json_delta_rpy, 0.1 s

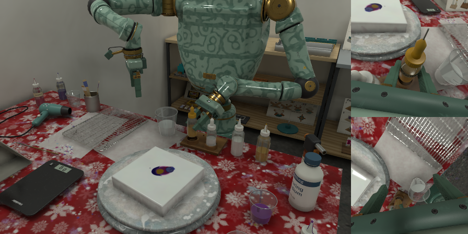R 442 -181 225, 1 1 -100, -72 -70 -1, 100. L 388 30 91, 70 -42 -58, -52 -86 0, 37. Base. Camera 1235 415 623, -78 -42 -47, -47 88 -2

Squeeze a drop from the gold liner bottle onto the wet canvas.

{"left": {"position": {"x": 0.2, "y": -0.2, "z": -5.9}, "grip": 0.31}}
